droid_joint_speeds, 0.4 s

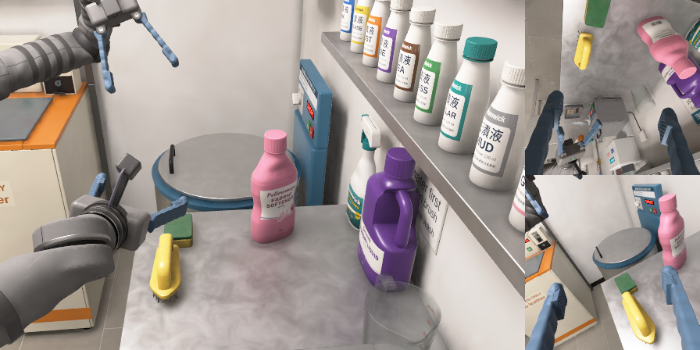R joints 81 68 -79 120 -49 43 -55, 470 -91 1147, 13 95 -29, 95 -20 -22, 124. L joints 85 57 -37 122 -117 120 -55, 441 201 1254, 38 -46 -80, 92 22 32, 124. Camera 621 -795 1593, 6 86 -50, 100 -6 1

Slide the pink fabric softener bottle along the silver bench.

[0.22, -0.43, -0.85, 0.08, -0.04, -1.54, 0.55, 0.00, 0.40, -0.36, -0.71, -0.45, -0.45, 0.04, -0.67, 0.00]
